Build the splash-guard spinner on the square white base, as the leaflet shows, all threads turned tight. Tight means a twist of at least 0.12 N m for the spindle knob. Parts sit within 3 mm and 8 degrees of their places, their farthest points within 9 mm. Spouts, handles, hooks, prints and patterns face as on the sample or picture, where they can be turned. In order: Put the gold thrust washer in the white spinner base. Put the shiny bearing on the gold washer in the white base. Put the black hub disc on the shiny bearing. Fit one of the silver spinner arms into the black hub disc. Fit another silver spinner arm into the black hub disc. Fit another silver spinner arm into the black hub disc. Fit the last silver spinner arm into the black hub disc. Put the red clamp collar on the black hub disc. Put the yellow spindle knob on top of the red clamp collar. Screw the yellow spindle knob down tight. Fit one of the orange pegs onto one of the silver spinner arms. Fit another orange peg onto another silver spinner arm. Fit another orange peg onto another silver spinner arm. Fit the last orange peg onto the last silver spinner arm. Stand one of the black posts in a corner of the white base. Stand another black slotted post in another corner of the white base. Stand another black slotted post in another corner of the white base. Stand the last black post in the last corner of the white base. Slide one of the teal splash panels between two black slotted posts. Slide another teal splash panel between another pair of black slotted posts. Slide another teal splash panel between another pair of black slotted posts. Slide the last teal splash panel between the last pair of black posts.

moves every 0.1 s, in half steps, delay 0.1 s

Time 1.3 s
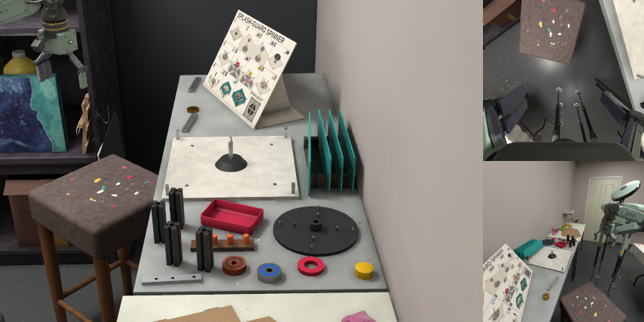C528 R379667678500600500587500451120e300633643

hold
B503502496
B511507486
B522513472
B533519458
B542524446
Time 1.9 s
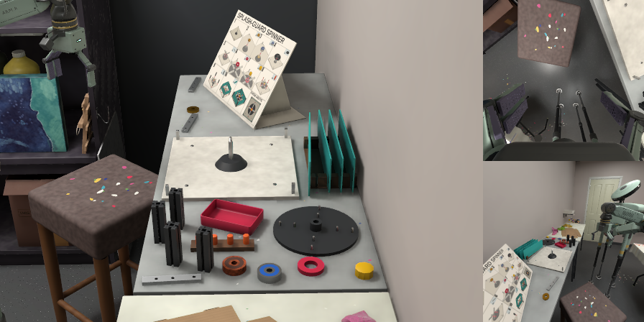C528 R387667682500600500585500447120e304633649

B550529437
B556532429
B559533426
B560532425
B557531428
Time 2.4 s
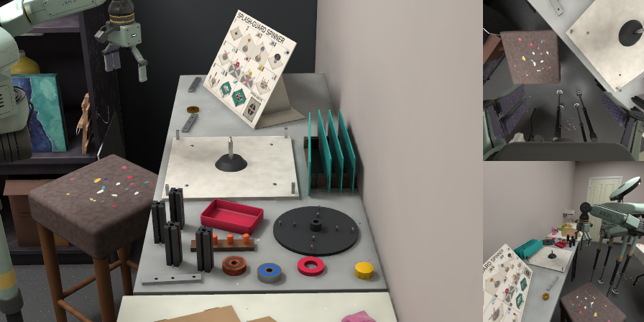C528 R428667693500600500567500426120e342633685

B552529434
B547526440
B537521452
B528516464
B517510478
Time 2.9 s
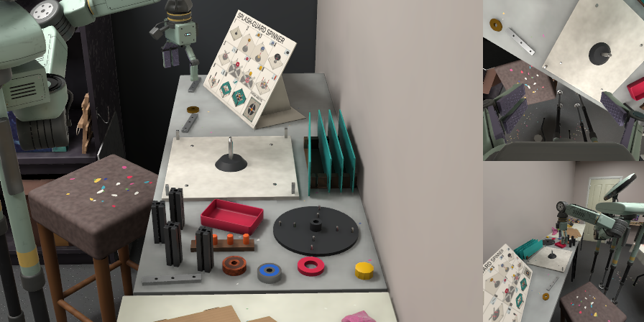C528 R458668694500600500552500415120e370633701

B506504492
hold
hold
hold
hold
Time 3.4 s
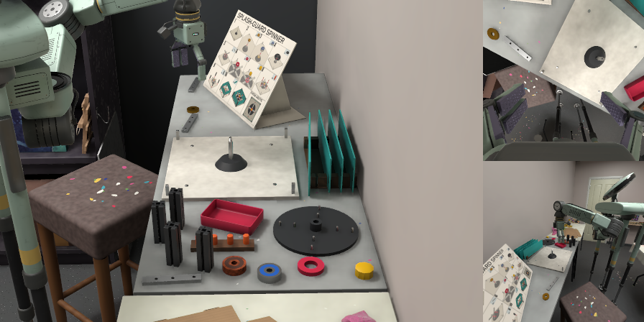C528 R462667694500600500550500414120e376633704

hold
R499506513500498500460
R497516530500496500460
R495530553500492500460
R494540572500490500460
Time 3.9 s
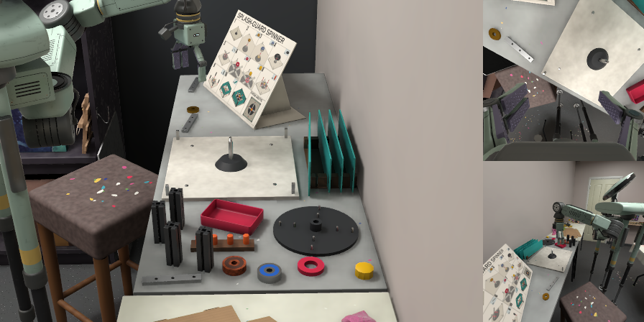C528 R462670698500600500552500415111e376634704

R495546584500488500460e488526509
R495550590500486500460e490526509
R493550593502486499464e492526508
R492552595502486499500e496530509
R494552595502486499500e501532510
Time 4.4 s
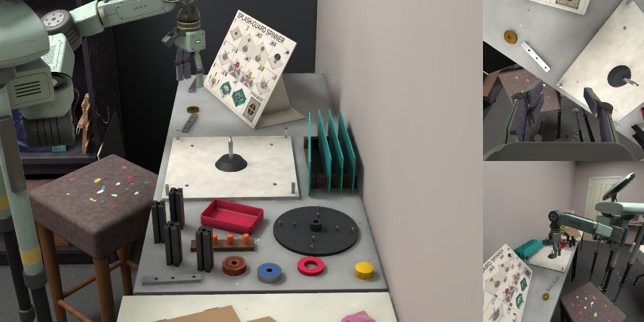C528 R460683722500600499562500422062e373643707

R494552595502486499500e507532511
R494552595502486499500e513526509
R494552595502486499500e517526508
R494550595502486499500e520526507
R494552597502486499500e527528507
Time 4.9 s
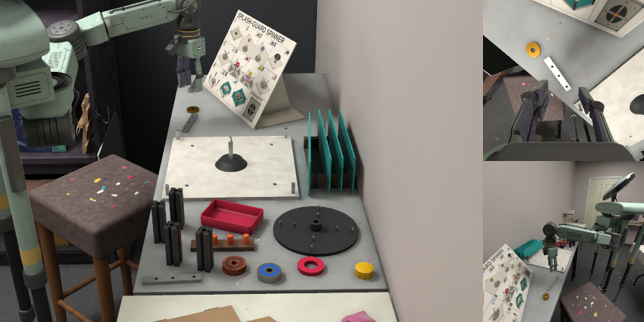C528 R458695745500600499571500429054e376649709

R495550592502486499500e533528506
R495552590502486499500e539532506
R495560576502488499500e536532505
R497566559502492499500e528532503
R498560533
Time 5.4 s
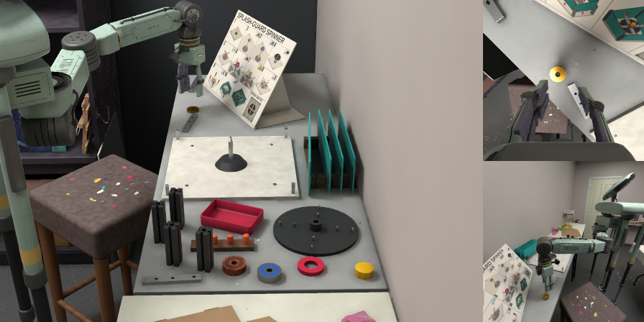C528 R456710767500600499579500438054e385657711

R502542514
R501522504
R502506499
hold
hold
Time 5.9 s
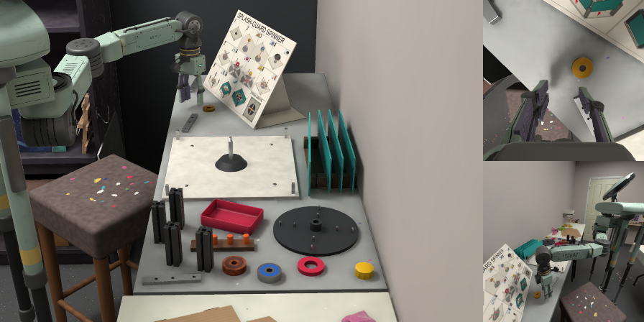C528 R456718769500600500579500439054e387662712

hold
hold
R513500503500502500500
R528502503500506500500
R545502505500512500500
R553502507500516500500
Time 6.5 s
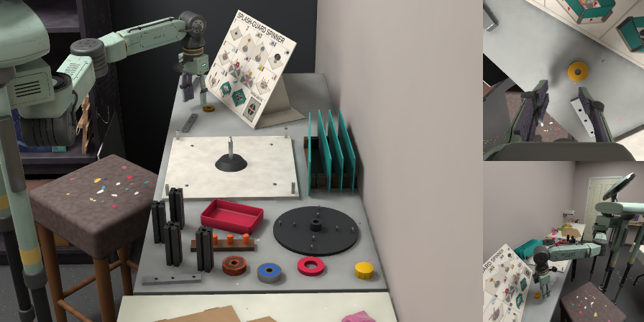C528 R459718770500600500577500436054e390662711

R551502507500516500500
R538502504502510499500
R519500503502506499500
hold
hold
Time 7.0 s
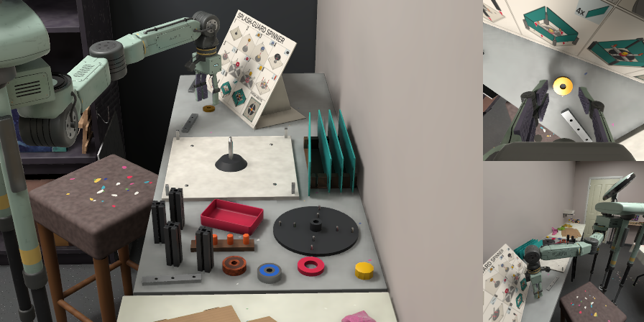C528 R469718771500600500570500429054e404663709

hold
R500514500
R500528500
R500534500
R498528501500500500460
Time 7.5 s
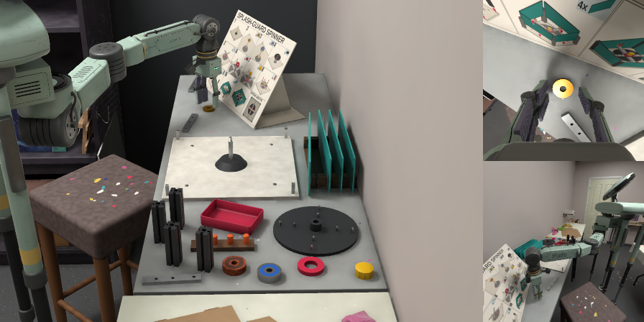C528 R469722771500600500570500429054e403666710

R500516500500500500460
R500508500500500500460
R502502499500500500460
R500500500500500500460
R500500500e500492500
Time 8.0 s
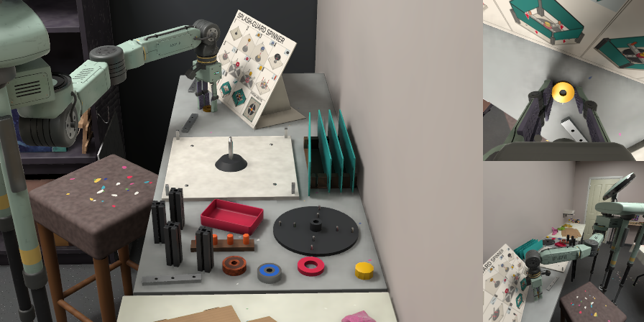C528 R469725771500600500570500429038e403667710

hold
hold
hold
R500484500
R500466494
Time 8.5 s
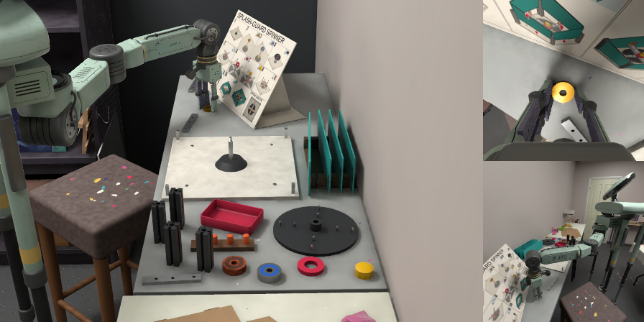C528 R469725771500600500570500429037e403666710

R505446470500504500500
R510440444500510500500
R516446417500514500500e456468505
R519460400498514501500e455472501
R519470392498514501500e463476501
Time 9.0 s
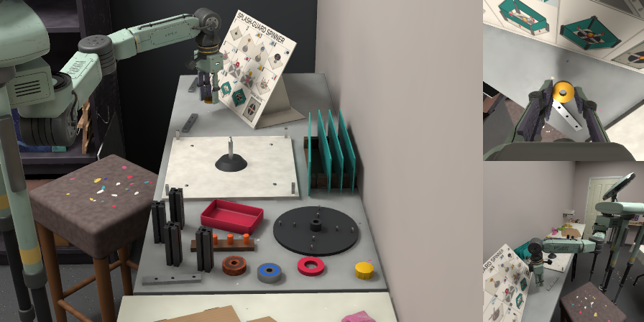C528 R472711756500600501564501424037e394658710

R521472389498516501500
R519472392498516501500
R521472389498518501500
R521472391498516501500e497482497
R521472389498516501500e503478495
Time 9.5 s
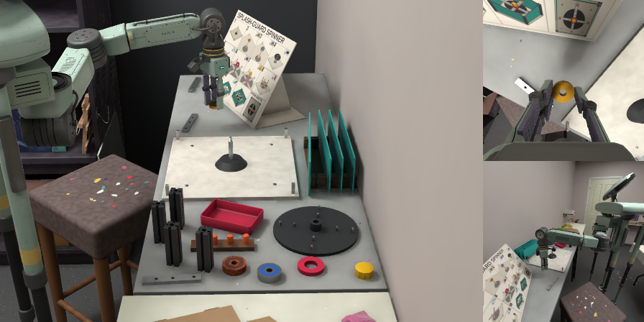C528 R477704728500600501553501415037e389654710

R519470392498516501500e511480495
R519472392498516501500e519484495
R521472391498516501500e525482493
R523472391498516501500e533482491
R520472394498516501500e532480489
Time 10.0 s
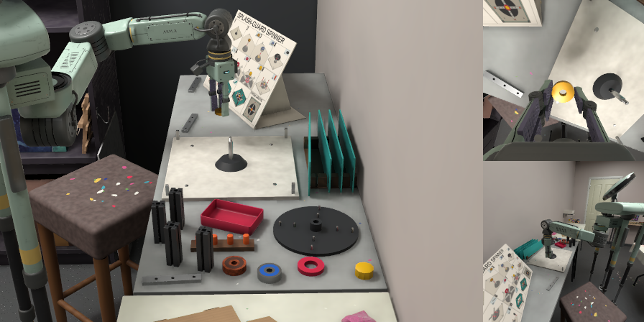C528 R482697702500600501541501409037e392650709

R521472391498518501500e538480488
R519474392498518501500e544482486
R520482395498516501500e546486486
R515512422500512500500
R510540452
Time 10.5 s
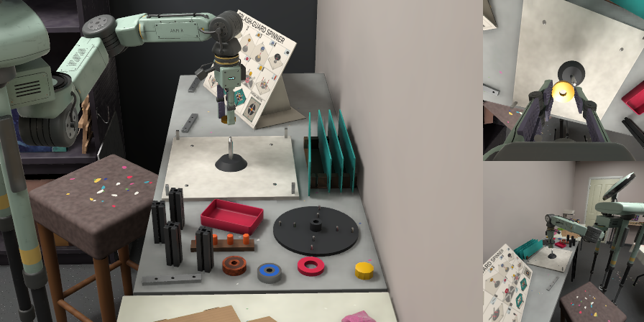C528 R488692675500600500527500404037e403645706

R505546480498502499500
R500532494
R498516501
R500504500
hold
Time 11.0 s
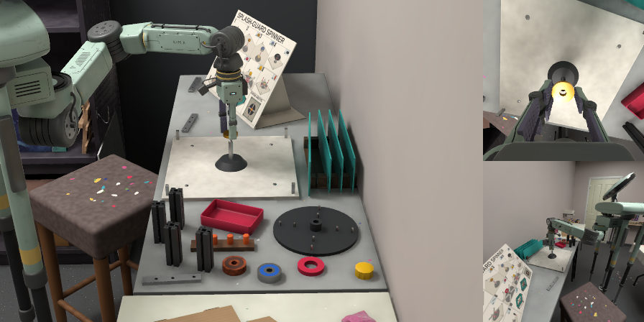C528 R488700671500600500526500403037e406649706

hold
R498506501
R498514501501500498500
R500524500
R500528500e499510502
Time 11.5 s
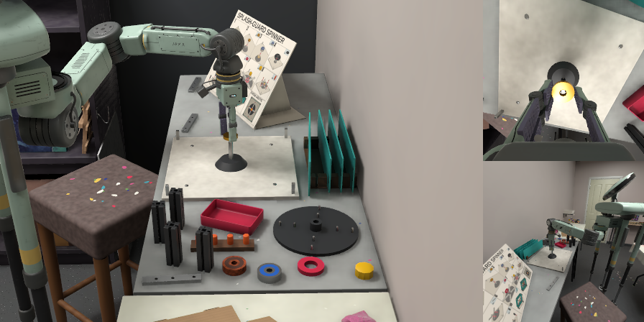C528 R488702671501600500526500403037e405650707

R500536500e501510502
R500544500e497518505
R500548500e501522504
R500550500e501524504
R500538500e499520504
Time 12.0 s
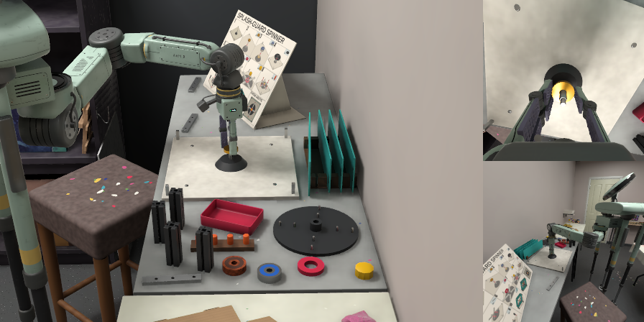C528 R488714671501600500526500403037e405655708

R500524500e501512502
R500512500
hold
hold
R500500500500500500513
hold
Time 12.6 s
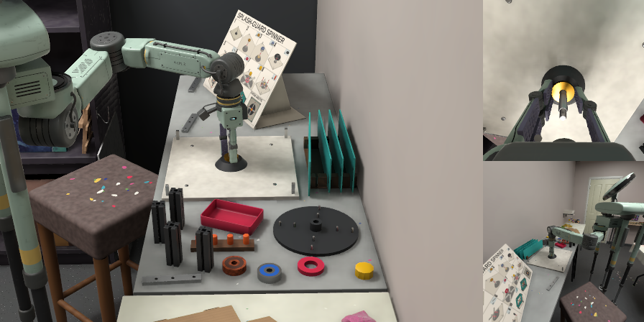C528 R488717671501600500526500403037e405657708

hold
hold
hold
hold
R500498500
R500482500
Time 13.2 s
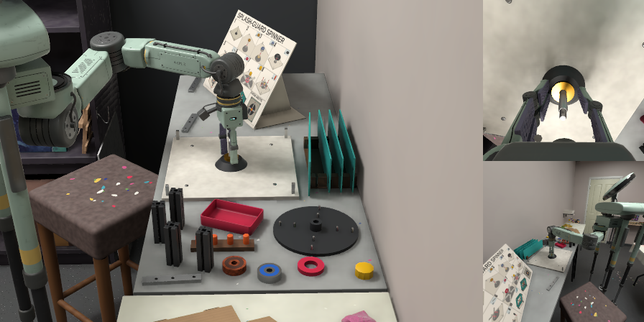C528 R488717671501600500526500403050e405657708

R500462500
R500432500
R501412496e501454489
R504404476e512448484
R508418450501500502516e529452478
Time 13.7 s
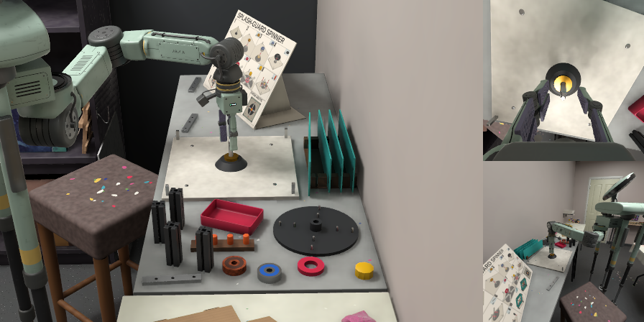C528 R488704671502600500526500403050e405651707

R514454418e547468475
R518492396e561482472
R522512385e568488468
R520516385e571492463
R518514386e572494458
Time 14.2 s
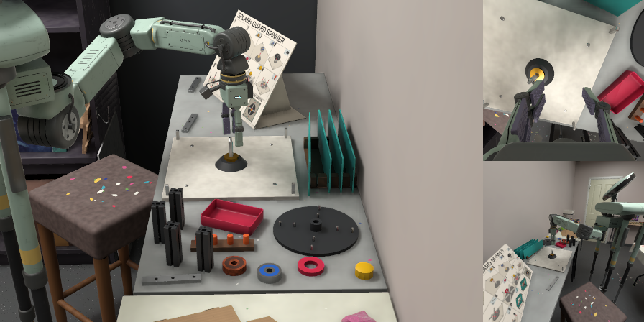C528 R492695650501600501526501403066e418643700

R518514388e573496454
R519514383e575496447
R520516385e574496441
R519516383e572498436
R518514388e567500433
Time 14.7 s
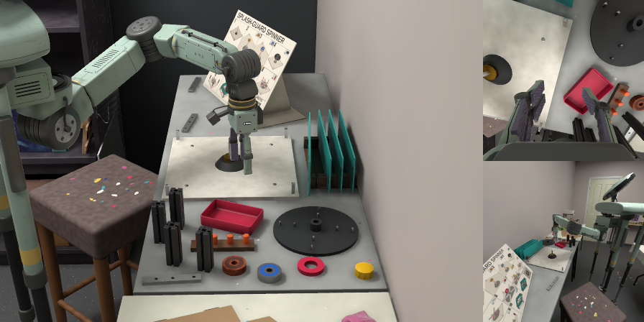C528 R498699617500600501526501403066e441641684

R520514385e567502425
R520514387e562504422
R520514387e559506416
R520514385498500501500e555508411
R520514385e550510408
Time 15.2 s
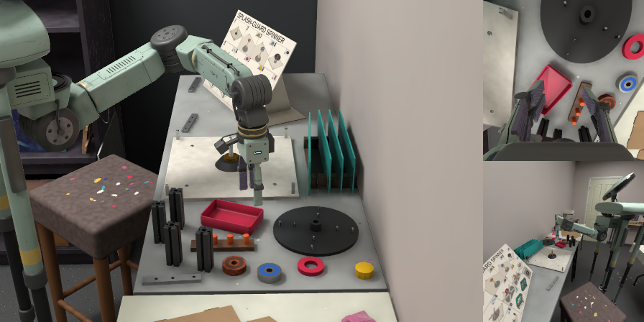C528 R503702590500600501526501403066e455642667

R518514386e545512403
R520514385e540514399
R519518390e532516401
R516528397e527524406
R515542413e519528423
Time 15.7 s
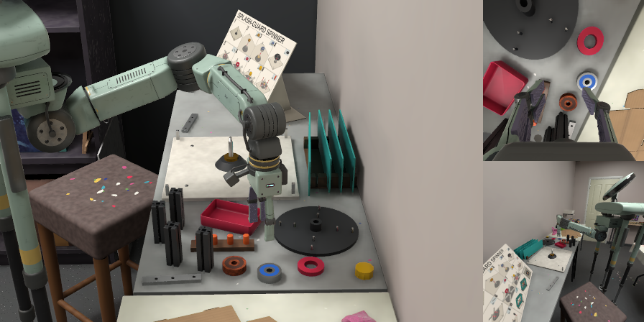C528 R508706561499600500526501403066e467645641

R510546450e511526456
R505542480e506520484
R501526498
hold
hold
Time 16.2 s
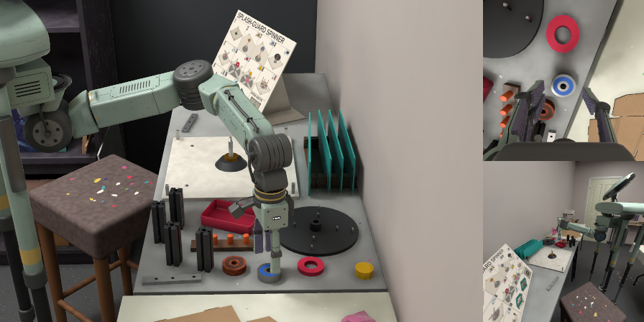C528 R510716549500600500526500403066e470651629

hold
R501510502
R500520500
R500530500
R500532500
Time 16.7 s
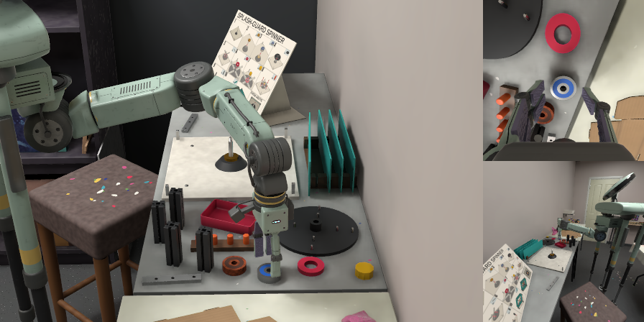C528 R510719549500600500526500403066e470652630

R500528500
R500520500500500500460
R498512501500500500460
R500506500500500500460
R500502500500500500460
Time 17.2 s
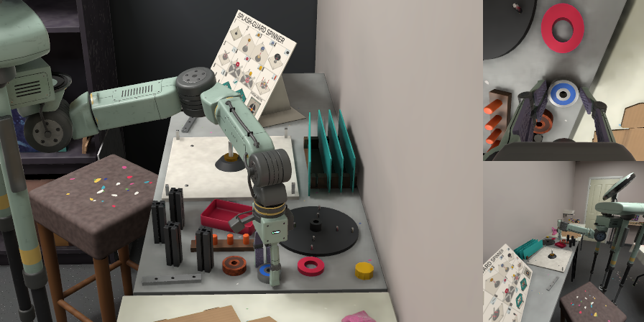C528 R510724549500600500526500403055e471655630

R500500500500500500460
R500500500500500500490
R501500502500500500490
R501500502500500500490
R500500500
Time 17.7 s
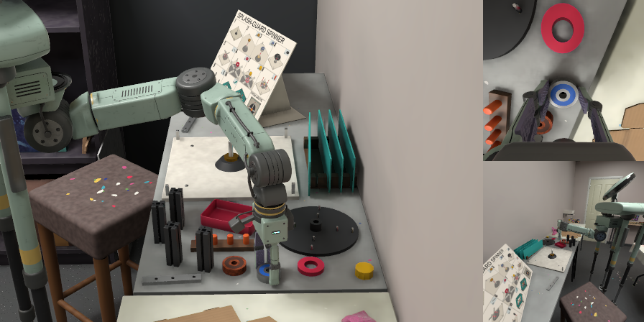C528 R510724549500600500526500403050e471655630

hold
hold
R500484500
R500466506e495476505
R495448528
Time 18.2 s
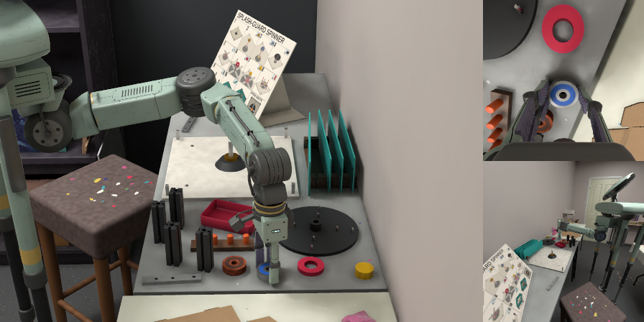C528 R510721549500600500526500403049e471654630

R490442556
R486452582
R485464601e472472592
R483474608e465472596
R481476610
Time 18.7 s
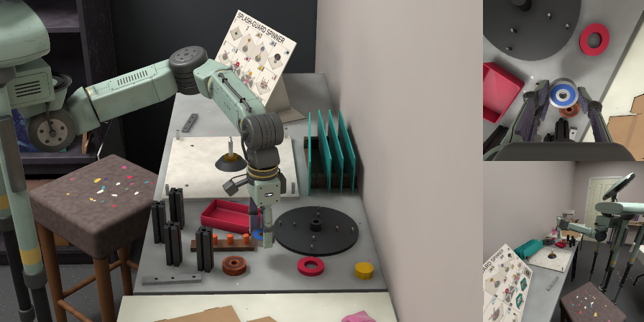C528 R507711567501600500526500403049e467647645

R481476610
R483478608e452486587
R483476610e446484584
R481476610e441488582
R481476610e438492578
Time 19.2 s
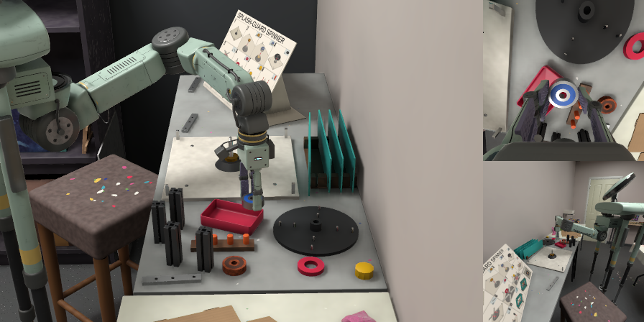C528 R502705595501600500526500403049e454643669

R481478608e436494572
R483476608e433494567
R483478608e431496561
R483476608e430498557
R481476608e429500554
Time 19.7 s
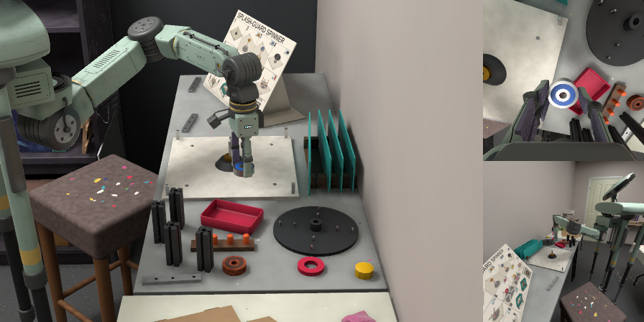C528 R496698626500600500526500403049e433641691

R481476608e430500547
R483478608e430500541
R484478605e434500534
R482478606e436504531
R483480608e439506528
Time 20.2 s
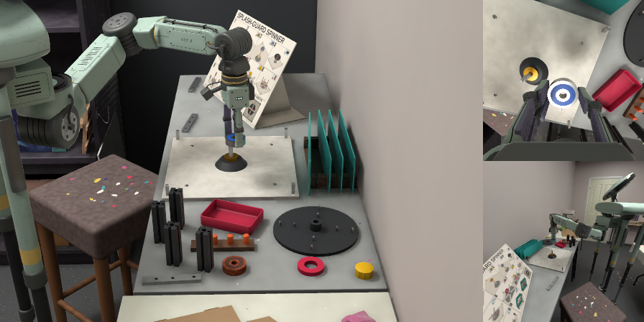C528 R492693651500600500526500403049e418642700

R483488602e444506523
R489516575
R493542545
R497546519
R499530504
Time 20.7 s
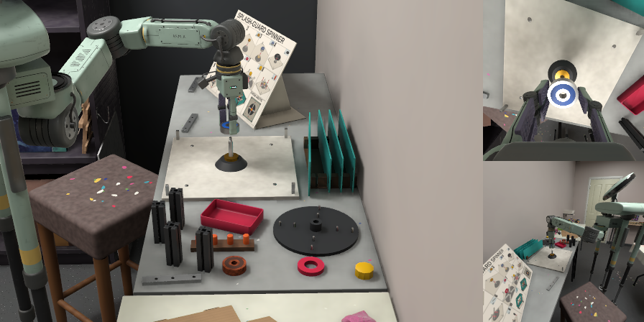C528 R488697671500600500526500403049e406647706

R499514498
R499504498
R500500500
hold
R500500500
R500506500
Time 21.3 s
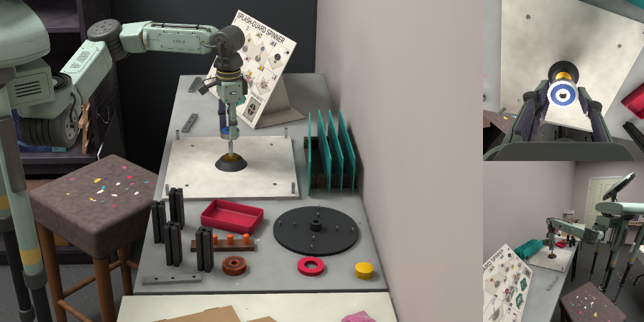C528 R488699671500600500526500403049e406648706

R502512499
R502518499
R500524500
R500532500e499508502
R500538500
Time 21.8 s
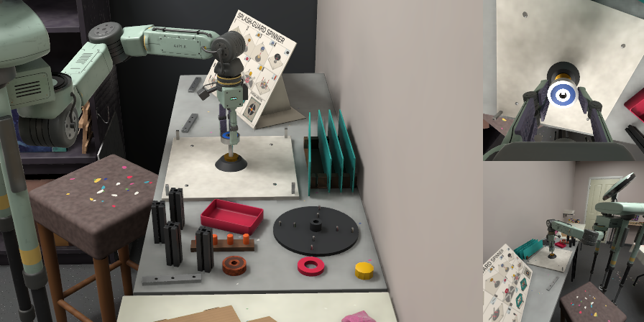C528 R489705671500600500526500403049e406650707

R500542500
R500546500499500498500
R500536500
R498524501
R500510500
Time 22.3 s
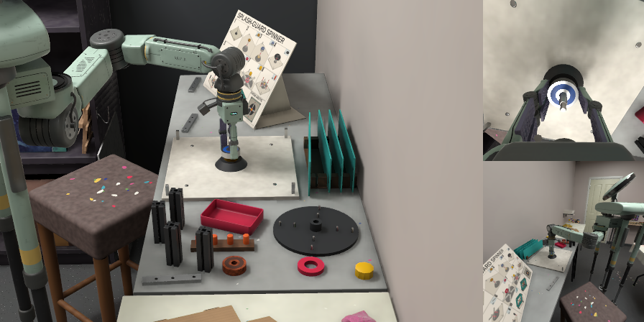C528 R488714671501600500526500403049e406655708

R500502500
hold
hold
R500502500500500500513
hold
hold
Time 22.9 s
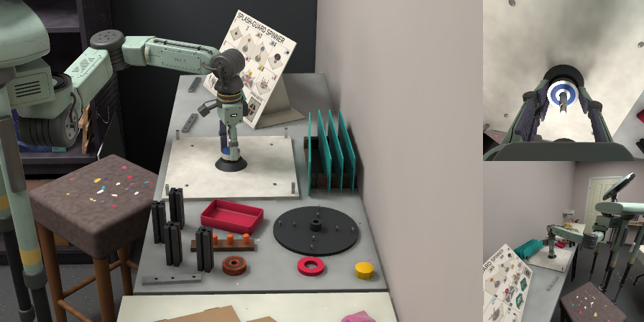C528 R488715671501600500526500403055e406656708

hold
hold
hold
R500490500
R500476500
R500452500e500470494
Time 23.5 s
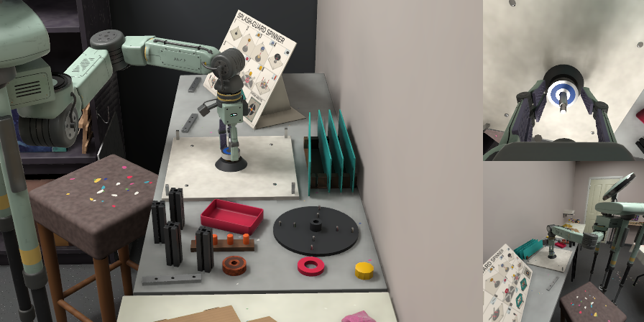C528 R488714671501600500526500403063e406655708

R500426500
R508414490500502500500
R520420466500504500500
R536446441501508502480e556466471
R550482421501510502500e573478464
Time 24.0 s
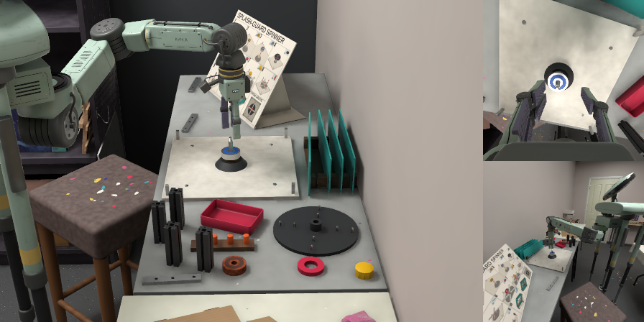C528 R491695667501600500524500403062e408647705

R559504408500510500500e584492459
R558514406500510500500e586502457
R556514407500512500500e583504454
R556516407499512498500e581506448
R556516407499510498500e578508442
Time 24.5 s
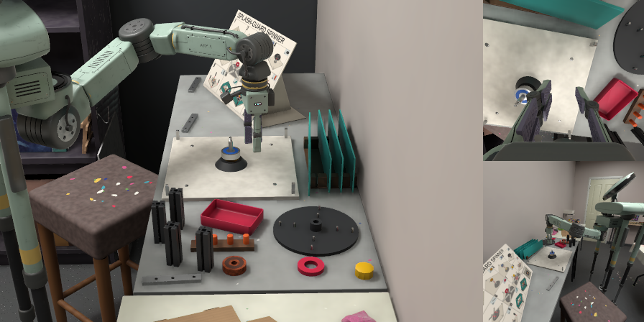C528 R508697641500600500514500401043e433645692

R558514406499510498500e576508437
R558514406499510498500e573508431
R557514409499512498500e568510428
R557514409500512500500e566510421
R557512409499510498500e561512418
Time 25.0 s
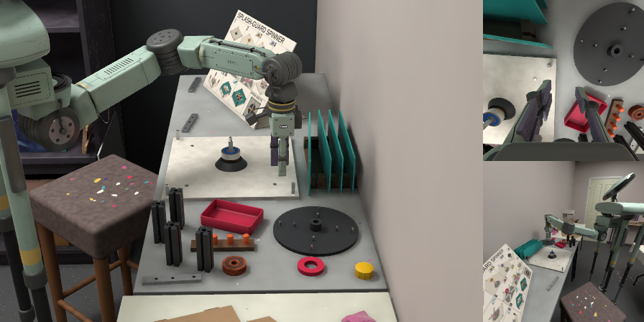C528 R523701617499600500504500400043e453647673

R558514406499510498500e556514413
R558514406499512498500e554516405
R553524412499510498500e547522409
R545538426499508498500e536526422
R532546450499506498500e523526446
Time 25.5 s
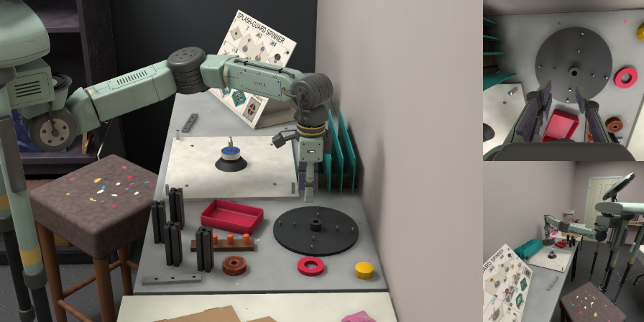C528 R536705596499600500496500400043e465651654

R518544475
R507530494
R501514502
hold
R500500500
